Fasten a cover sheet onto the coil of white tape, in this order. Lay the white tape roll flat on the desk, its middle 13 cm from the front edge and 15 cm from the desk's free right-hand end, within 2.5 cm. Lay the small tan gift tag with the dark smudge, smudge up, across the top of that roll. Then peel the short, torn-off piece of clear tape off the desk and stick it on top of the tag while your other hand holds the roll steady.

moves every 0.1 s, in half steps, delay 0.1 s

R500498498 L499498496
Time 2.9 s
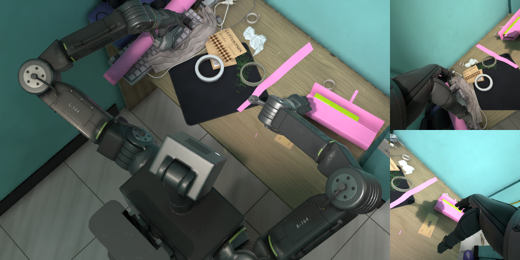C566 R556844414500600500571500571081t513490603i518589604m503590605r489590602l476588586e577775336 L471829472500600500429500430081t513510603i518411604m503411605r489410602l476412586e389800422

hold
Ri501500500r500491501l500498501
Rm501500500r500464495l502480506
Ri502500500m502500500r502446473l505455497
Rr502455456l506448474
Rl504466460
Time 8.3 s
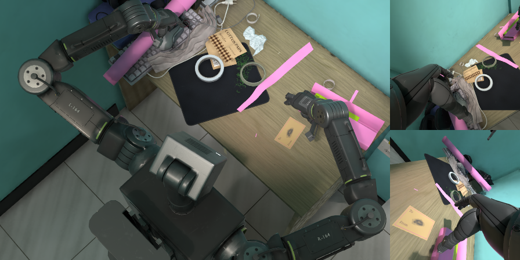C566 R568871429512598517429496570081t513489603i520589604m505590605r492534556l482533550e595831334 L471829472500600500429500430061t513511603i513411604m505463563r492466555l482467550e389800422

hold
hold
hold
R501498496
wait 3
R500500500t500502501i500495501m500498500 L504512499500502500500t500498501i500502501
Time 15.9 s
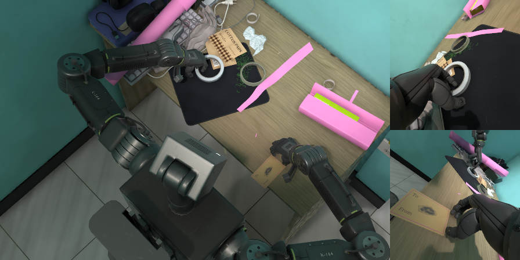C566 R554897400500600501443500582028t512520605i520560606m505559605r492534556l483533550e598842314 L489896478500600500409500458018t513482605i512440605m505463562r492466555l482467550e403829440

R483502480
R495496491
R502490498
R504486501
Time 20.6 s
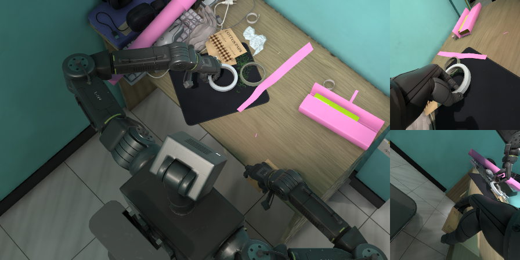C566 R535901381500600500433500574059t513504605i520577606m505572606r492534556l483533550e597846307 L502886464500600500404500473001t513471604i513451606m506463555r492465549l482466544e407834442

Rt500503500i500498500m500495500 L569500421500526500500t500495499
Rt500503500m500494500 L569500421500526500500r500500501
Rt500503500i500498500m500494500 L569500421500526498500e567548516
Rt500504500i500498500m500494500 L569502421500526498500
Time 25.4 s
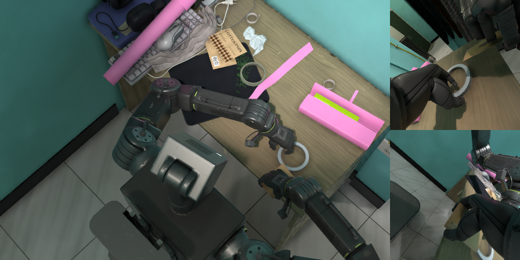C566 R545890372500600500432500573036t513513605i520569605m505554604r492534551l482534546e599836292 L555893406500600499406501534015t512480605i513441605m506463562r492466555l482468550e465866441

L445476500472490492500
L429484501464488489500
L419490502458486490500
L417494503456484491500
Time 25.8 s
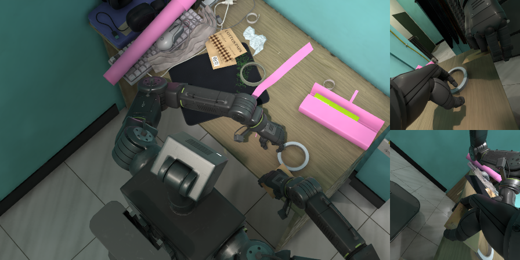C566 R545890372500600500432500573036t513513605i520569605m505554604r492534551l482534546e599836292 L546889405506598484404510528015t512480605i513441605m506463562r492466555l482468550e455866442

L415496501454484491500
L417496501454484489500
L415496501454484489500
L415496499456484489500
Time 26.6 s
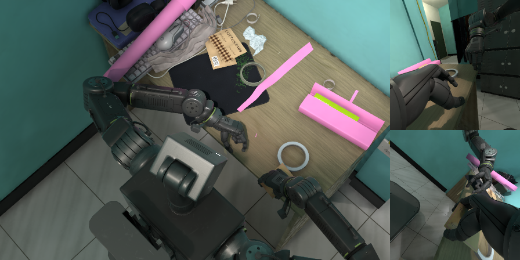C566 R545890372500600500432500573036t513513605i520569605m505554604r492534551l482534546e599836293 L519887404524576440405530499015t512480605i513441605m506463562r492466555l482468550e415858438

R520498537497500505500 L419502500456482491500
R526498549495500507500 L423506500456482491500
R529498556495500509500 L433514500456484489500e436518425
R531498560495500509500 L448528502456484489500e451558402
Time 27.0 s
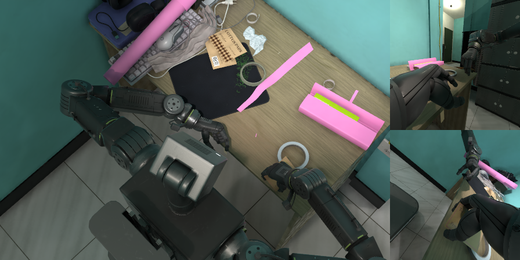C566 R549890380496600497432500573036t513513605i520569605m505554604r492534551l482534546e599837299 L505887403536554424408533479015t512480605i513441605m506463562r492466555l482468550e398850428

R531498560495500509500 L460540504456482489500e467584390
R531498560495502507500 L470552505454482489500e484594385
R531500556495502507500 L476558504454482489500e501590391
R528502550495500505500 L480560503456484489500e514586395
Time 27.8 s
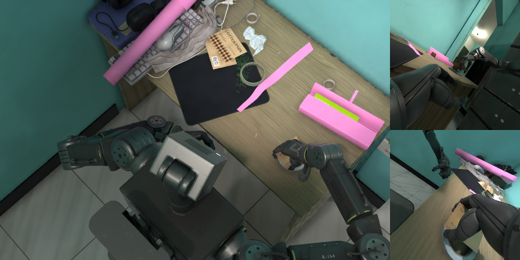C566 R557891395489599491432499573036t513513605i520569605m505554604r492534551l482534546e599839312 L497902405555508417419526448015t512480605i513441605m506463562r492466555l482468550e396874397

R507514507 L486556502458484490500e545550426
R505510503 L491554505458484490500e545540449
R504506501 L504546514458484490500
L520536525460486490500
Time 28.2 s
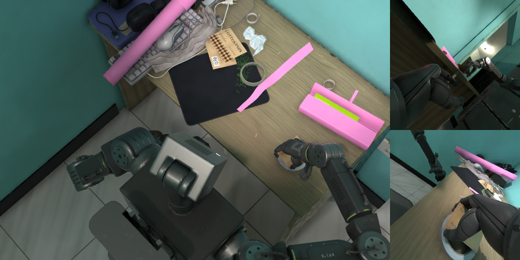C566 R558893397489599492432499574036t513513605i520569605m505554604r492534551l482534546e598840314 L496910406563484424426516435015t512480605i513441605m506463562r492466555l482468550e404883384

L536526537462486490500e564540482
L545518544464486491500e567540488
L543512540471488492500e561532491
L535508531477492495500e547522493
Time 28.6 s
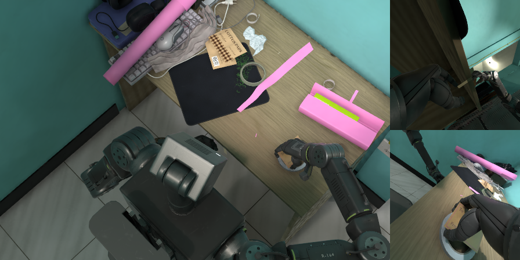C566 R559894397489599492432499574036t513513605i520569605m505554604r492534551l482534546e598840314 L502914414567463436432504427015t512480605i513441605m506463562r492466555l482468550e416891381

L521504519486494498500
L512502510
hold
L500500500
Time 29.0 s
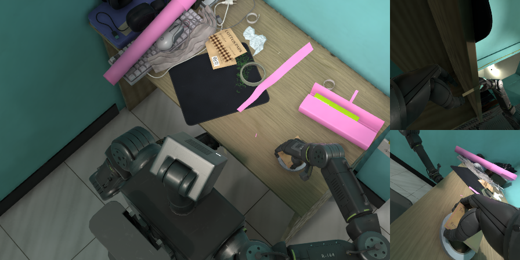C566 R559894397489599492432499574036t513513605i520569605m505554604r492534551l482534546e598840314 L505915417568458440434500425015t512480605i513441605m506463562r492466555l482468550e420893380

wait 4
L498500500
hold
hold
hold
L502498498
Rt500501500 L503496495
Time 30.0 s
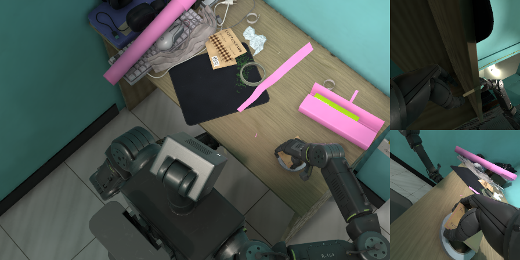C566 R559894397489599492432499574036t513513605i520569605m505554604r492534551l482534546e598840314 L505915417568458440434500425015t512480605i513441605m506463562r492466555l482468550e420893380

Rt500499500i500501500m500501500 L505494493
Rt500498500i500502500m500502500 L509494491
Rt500498500i500503500m500503500 L510492488
Rt500498500i500503500m500503500 L512492486e509504482
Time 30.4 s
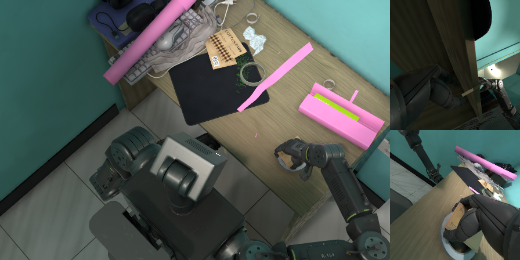C566 R559894397489599492432499574039t513511605i520570605m505556605r492534551l482534546e598840314 L506914416568458440434500425015t512480605i513441605m506463562r492466555l482468550e420893380

Rt500495500i500505500m500507500r500500501l500500501 L512490486e513506478
Rt500490500i500510500m500518501r500500502 L514490486e513506478
R498496498t500486500i500514500m500523501r500499502 L514490488
R498490498t500486500m500522501r500499503l500500501 L512492488
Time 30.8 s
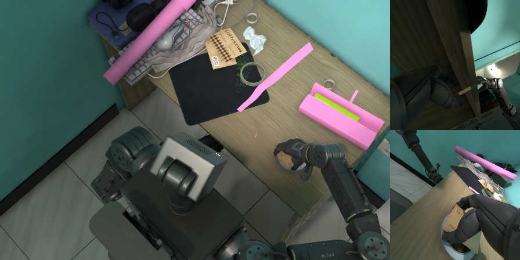C566 R559894397489599492432499574056t512505605i520578605m505568605r492534552l482534547e598840314 L509913413568458440434500425015t512480605i513441605m506463562r492466555l482468550e421893376

R498482500i500505500m500513499r500500502l500500501 L509492491
R498476500i500501500m500506499r500500502l500500501 L505494493
R500478500i500499500l500500501
R500482498
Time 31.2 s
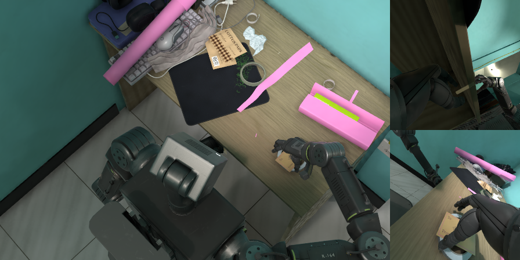C566 R559891397489599492432499574080t512493604i520587605m505585605r492534555l482534548e599839314 L510912412568458440434500425015t512480605i513441605m506463562r492466555l482468550e422894375

Ri500499500l501499502 L500500498
hold
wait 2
R500498500t500507500i500494500m500494500 Lt500495500i499504500
R504498499502498502500t500512500i500488500m500488500
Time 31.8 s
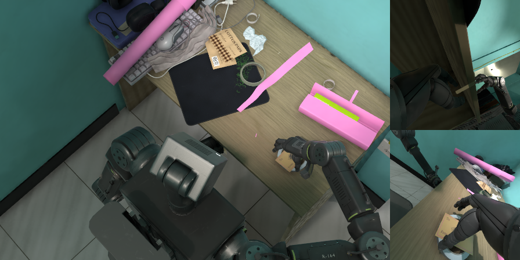C566 R559889397489599492432499574080t512493604i520585605m505585605r492534555l482533550e599838314 L510912412568458440434500425015t512480605i513441605m506463562r492466555l482468550e422894375

R510500497505496503500t500512500i500488500m500487500 Lt500495500i500504500
R514500496507494503500t500511500i500489500m500488500 Lt500495500i500505500
R517500495509494503500t500512500i500488500m500488500 Lt500495500
R520500497510494502500t500513500i500488500m500488500 Li500504500
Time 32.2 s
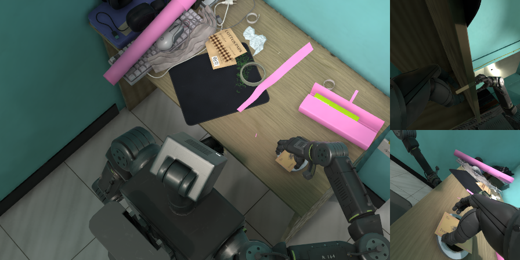C566 R560889397488599494431496572051t513507605i520571605m505570605r492534555l482533550e599839312 L510912412568458440434500425006t512474605i513447605m506463562r492466555l482468550e422894375

R519500495511494504500t500511500i500488500m500488500 Lt500495500i500505500
R521500495513492504500t500510500i500495500m500493500 Lt500495500
R521500495511492504500t500503500i500495500m500495500 Lt500495500i501505500
R522500497511492504500t500503500i500496500m500497500 Lt500495500i501505500
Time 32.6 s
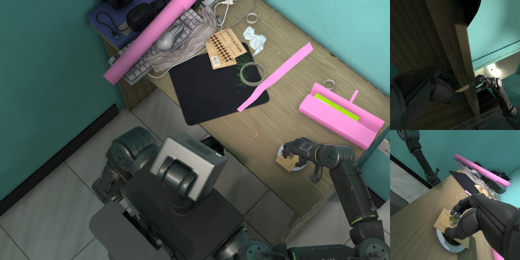C566 R564889396486599500428490569025t513520605i520559605m505558605r492534555l482533550e598841309 L510912412568458440434500425000t513469605i513452605m506463562r492466555l482468550e422894375

R520500497511494504500i500498500m500499500 Lt500495500i501505500
R519502495511494504500t500505499i500498499m500498499r500500499l500500498 Lt500498499i500503499
R521502495511492504500t500501500i500499500m500499500r500500501l499500500 Lt501495498i501505498m500500499r500500499l500499499
R521502495511492504500t500504499i500497500m500498500r500500499l500500499 Li501505498m500500497r500500498l501499498
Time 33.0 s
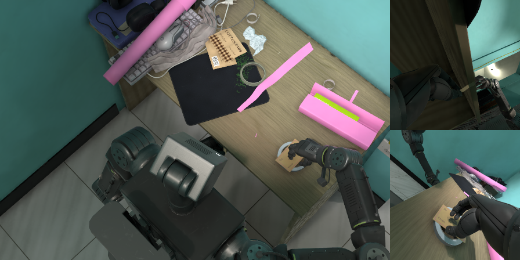C566 R567890396483598505426484565021t513522605i520556605m505556605r492534555l482533550e598842308 L510912412568458440434500425000t512466605i514455606m506463562r492466555l482468550e422894375

R522500497511492504500t500500501i500500501m500500501r500500501l500500501 Lt501491498i501505499
R522500497512494502500 L497498496m500500497r500500498l500500498
R519500495510494502500t500499500i500501500 L491496491502502502500r500500498
R519500495510494502500 L483492484505502505500l500500499
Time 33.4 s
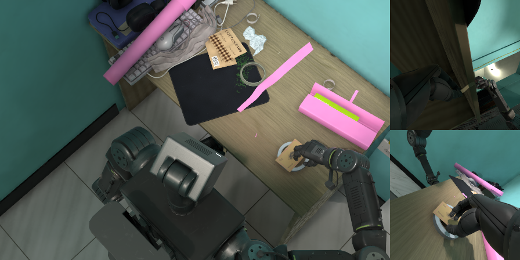C566 R571890396480598510424478561018t513524605i520554606m505555605r492533555l482533550e598844306 L510912412568458440434500425000t513465605i514456606m506463559r492466553l482467548e422894375

R518500497509494503500 L474490474509504509500r500499498
R514500498509494503500e500500500 L467488467510506513500
R510502498 L462488463512506514500
R504506497 L462488465512506514500
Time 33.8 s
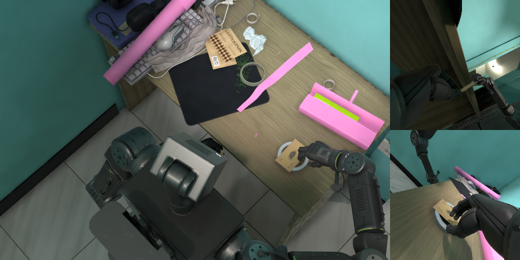C566 R574890395478596515422474557019t513524604i520555605m505555606r492534556l482533550e597845305 L507911408569464437433500426000t513464605i514455606m506463558r492465551l482467547e417891373

R502514498 L469490472510506511500
R500520498 L479492479507504507500
R500524500 L488496488
R498524500 L493498493
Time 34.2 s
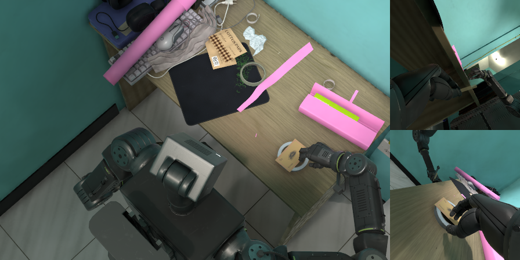C566 R575892395478596516422473556019t513524604i520555605m505555606r492534556l482533550e597846305 L502909403569473433430499428000t513464605i514455606m506463558r492465551l482467547e409887371

R498520498
R498514498
hold
hold
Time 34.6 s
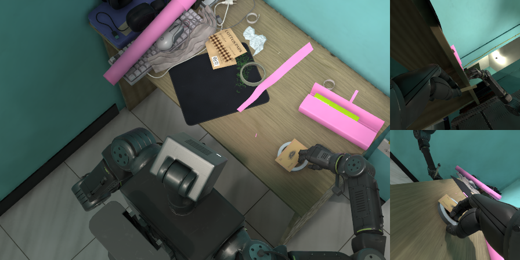C566 R575896395478596516422473556019t513524604i520555605m505555606r492534556l482533550e597848306 L501909402569474433430499428000t513464605i514455606m506463558r492465551l482467547e409886370

hold
R498500500t500504501i500495500m500494500 L500494500505504503500
L500488500509506507500
R496500501t500504500i500494500m500494500 L502476500516512514500
R496500503t500506500i500494500m500494500 L504466497523518517500
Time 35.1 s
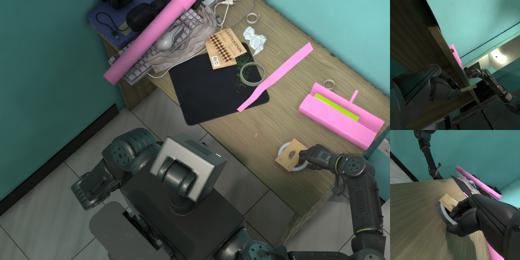C566 R575896395478596516422473556012t513527605i520551606m505551606r492534556l482533550e597848306 L501908402568477431429500430000t513464605i514455606m506463558r492465551l482467547e407885372

R494500503t500501499m500499499 L506458497530522522500
Rt500506498i500498499m500497498r500500499l500500499 L508454497532524523500
Rt500507498m500498498r500500498l500500498 L508452497534524525500e455456588
Rr500500497 L507452495534524525500e458450597
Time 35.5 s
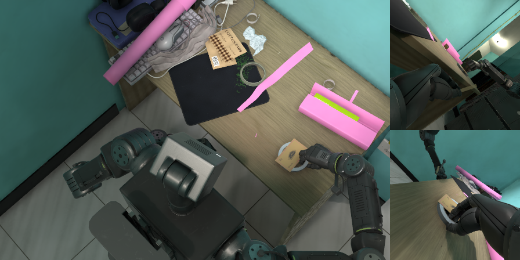C566 R574896396478596516422473556010t513526605i520548606m505549605r492534555l482533550e596848306 L502902402561498420420501439000t513464605i514455606m506463558r492465551l482467547e399880384

Rl500500498 L507452495534524525500
Rr500500498 L507452495534524523500
L509452495534524523500
Rt501506498i499497499r500501499l500501499 L511452494534524523500
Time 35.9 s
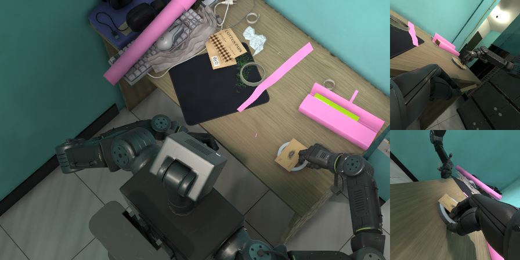C566 R574896396478596516422473556010t513527605i520550606m506550606r492533552l482533547e596848306 L503895401547523415413499451000t513464605i514455606m506463558r492465551l482467547e394871402

L516458496536526521500
L519462495537526517500
L526468498537528515500
L530472499538528510500
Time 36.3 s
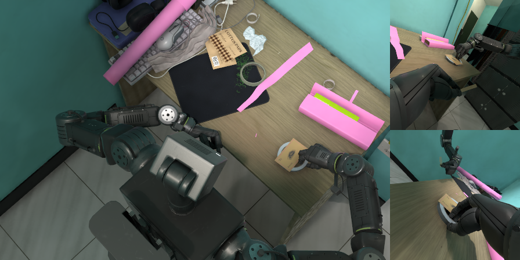C566 R574896396478596516422473556010t513527605i520549605m506550606r492534552l482534547e596848306 L505890400532542415407497463000t513464605i514455606m506463558r492465551l482467547e396863416

L532476499538530510500
L534476499538530508500
L534476499538530508500
L534476499538530508500
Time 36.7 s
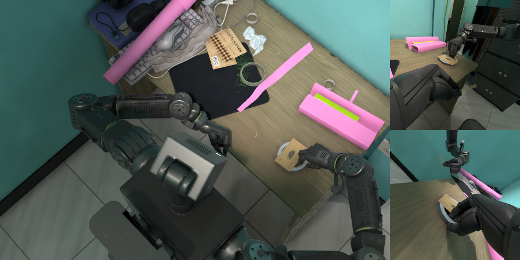C566 R574896396478596516422473556010t513527604i520549605m506550606r492534552l482534547e596848306 L510886400515562423402497479000t513464605i514455606m506463558r492465551l482467547e406863427

L534476499538530508500
L534478497540530508500
L536480497539530504500e590504543
L536484497538530500500e584484548
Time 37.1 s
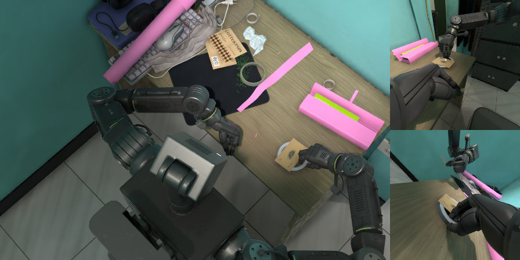C566 R574896396478596516422473556010t513527604i520549605m506550606r492534552l482534547e596848306 L515883400499578437400495496000t513464605i514455606m506463558r492465551l482467547e420867434

L538486498536530495500e577468551
L538490498535532493500e570462548
L538490500535532491500e567458544
L536492498535532491500e567454538
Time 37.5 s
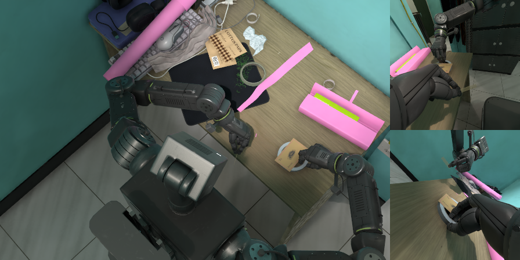C566 R574896396478596516422473556010t513528604i520549605m506550606r492534552l482534547e597848306 L521882401490589456401496513000t513464605i514455606m506463558r492465551l482467547e433863442

L536492498535532489500e564458533
L536492498537532488500e563460527
L538492498537534488500e564462523
L538492498537534488500e564460519
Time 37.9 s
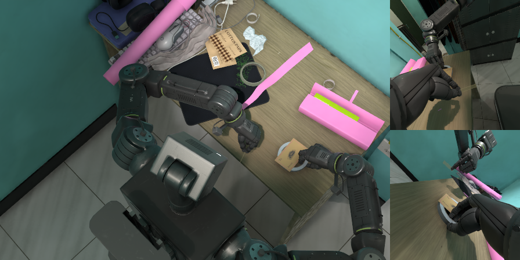C566 R574896396478596516422473556010t513527604i520549605m506550606r492534552l482534547e597848306 L528881402490597480406497533000t513464605i514455606m506463558r492465551l482467547e447854449

L536494498535532491500e561458517
L536494498535532489500e557456516
L534494499535532489500e554456512
L535494501534532487500e550466507
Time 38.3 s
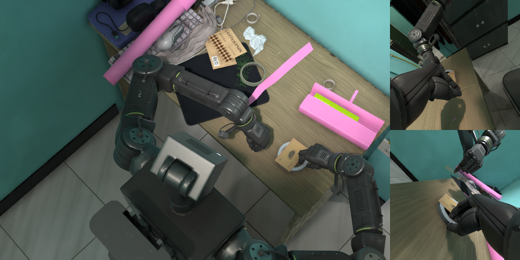C566 R574896396478596516422473556010t513528604i520549605m506550606r492534552l482534547e597848306 L535880402494600502413494549000t513464605i514455606m506463558r492465551l482467547e457847452

L534498499530534483500
L534500499527534480500
L534504499525534476500
L535504501522534472500
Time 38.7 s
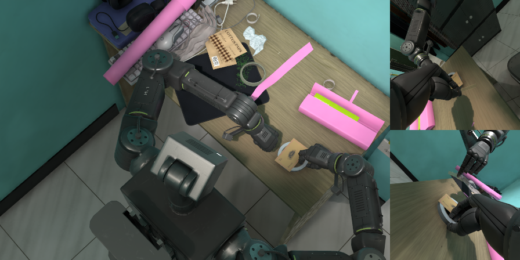C566 R574896396478596516422473556010t513527604i520549605m506550606r492534552l482534547e597848306 L541880403506598520424491564000t513464605i514455606m506463558r492465551l482467547e462845452

L533506501522534472500
L533506501520536473500e501518494
L533508501520536473500
L533508503520536471500
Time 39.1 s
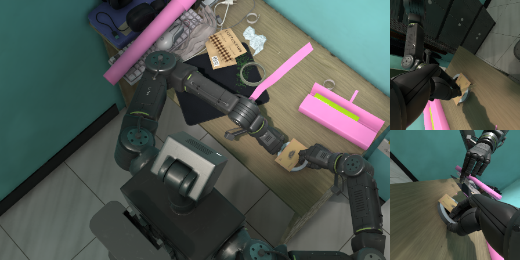C566 R574896396478596516422473556010t513527604i520549605m506550606r492534552l482534547e597848306 L547881403523593528435493576000t513464605i514455606m506463558r492465551l482467547e463846451

L533508503522534470500
L533508503522534470500
L533508503522534472500
L533508503520534473500
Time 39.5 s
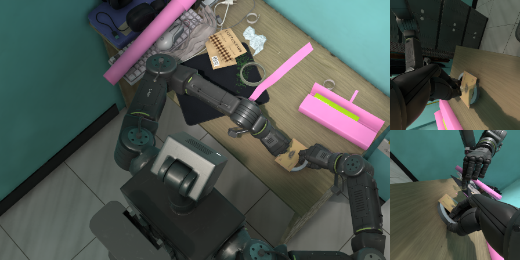C566 R574896396478596516422473556010t513527604i520549605m506550606r492534552l482534547e597848306 L554882404544584532451493587000t513464605i514455606m506463558r492465551l482467547e463849451

L531506503520534473500
L531506503518532473500
L525506502515526479500
L516504502512518484500
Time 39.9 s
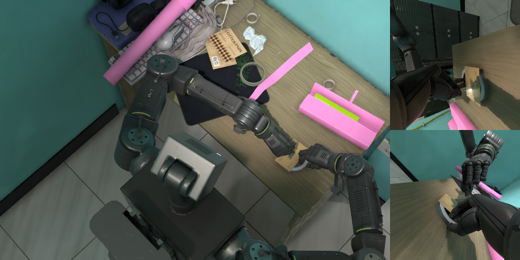C566 R574896396478596516422473556010t513527604i520549605m506550606r492534552l482534547e597848306 L560883405562572530467489594000t513464605i514455606m506463558r492465551l482467547e463849450

L508502501507510491500
hold
hold
hold
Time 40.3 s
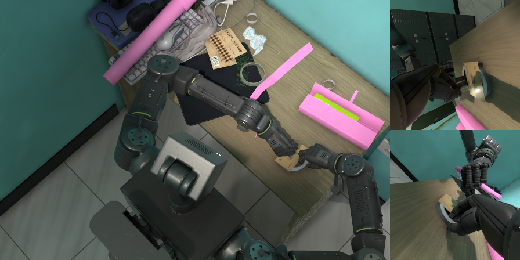C566 R574896396478596516422473556010t513527604i520549605m506550606r492534552l482534547e597848306 L563883405569566528474486596000t513464605i514455606m506463558r492465551l482467547e463849450

hold
L498502498
Rt502505499r499500499 L498504498
L499510496t502494498m500500499
L501514494
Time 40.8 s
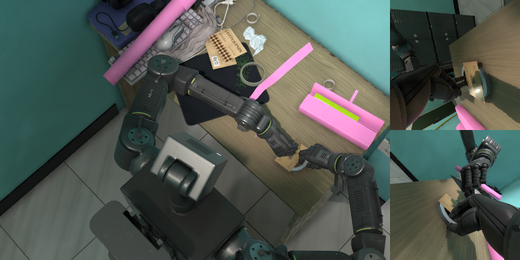C566 R574896396478596516422473556010t513527605i520549605m506550606r492534551l482534547e597848306 L563884405569566528474486596000t513464605i514455606m506463558r492465551l482467547e463849450

L501518492496500499500
L500520488491500497500
L502518486485500496500
L502518484479500495500
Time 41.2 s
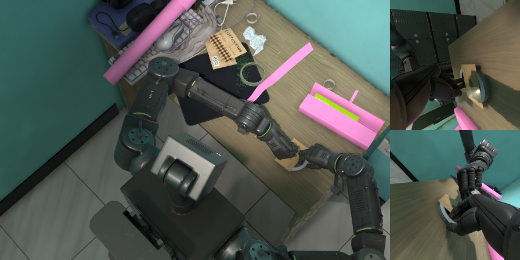C566 R574896396478596516422473556010t513527605i520549605m506550605r491534551l482534547e597848306 L563887404570567526474489596000t513464605i514455606m506463557r492465551l482467547e463851449

L502518486472500492500
L500520486468502491500
L500520490466502489500
L499520492464500489500
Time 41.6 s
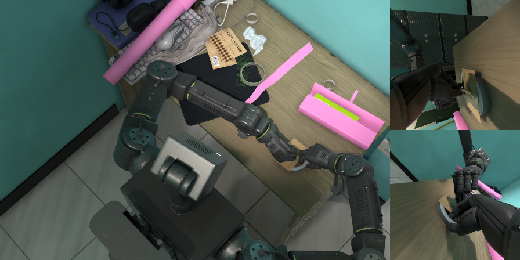C566 R574896396478596516422473556010t514527605i520549605m506550605r491534551l482534547e597848306 L564890401573567515475505597000t513464605i514455606m506463557r492465551l482467547e461854448

L499518494468500491500
Rt500505499 L498514498475498494500
L498510500481500495500
L498508500
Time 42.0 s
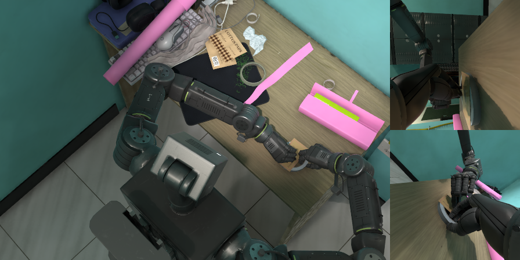C566 R574896396478596516422473556010t513527605i520549605m506549605r491534551l482534547e597848306 L564893400576565503475525594000t513464605i514455606m506463557r492465551l482467547e458857447

L500506500494500499500
hold
L500504498
L500504498500500500500
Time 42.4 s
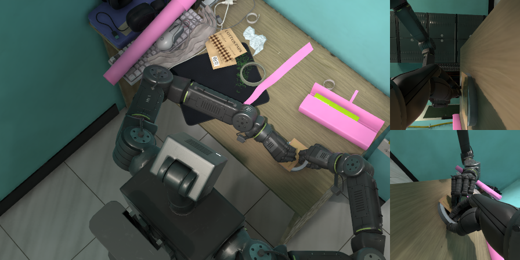C566 R574896396478596516422473556010t513527605i520549605m506549605r491534551l482534547e596848306 L564894400577564501475527593000t512463604i514455606m506463557r492465551l482467547e458858447

hold
hold
hold
Lt501498500i500504499
Lt500501500i500501500
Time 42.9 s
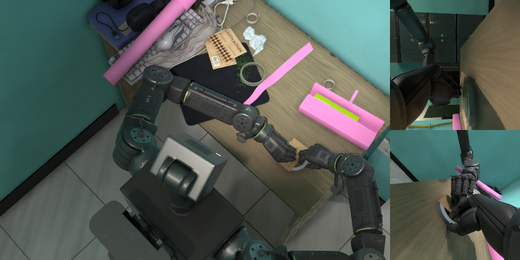C566 R574896396478596516422473556010t513527605i520549605m506549605r491534551l482534547e597848306 L564894400577564501475528593000t512463604i514455606m506463557r492465551l482467547e458859447

L498504498i500499500
Lt500502500i500498500
Lt501502500i500497500
Lt501503500i500496500
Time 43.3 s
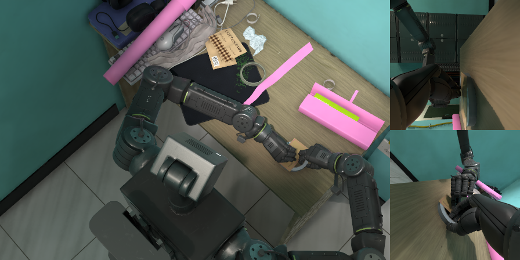C566 R574896396478596516422473556010t513527605i520549605m506549605r491534551l482534547e597848306 L564894400577564501475528593000t511465605i514454606m506463557r492465551l482467547e458859447

Lt501508500i499489500m500500502r500500502l500500501
Lt502509500i499489499m500500504
L500500498t503510500i499491497l500501502
Lt504509500i499493497m499500503r500500502l500501502
